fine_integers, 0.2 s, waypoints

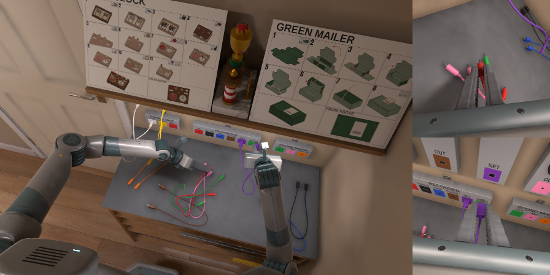R 704 -372 269, 77 10 -63, 13 -99 0, 17. L 658 -180 67, 16 -74 -66, -53 -62 57, 11. Base. Camera 81 -250 1285, 52 8 -85, 21 -98 4
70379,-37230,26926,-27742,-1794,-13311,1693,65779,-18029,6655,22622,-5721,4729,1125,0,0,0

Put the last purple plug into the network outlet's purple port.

73830,-37488,27573,-28298,30,-13562,0,65746,-18048,6684,22619,-5723,4727,12,11,3,0
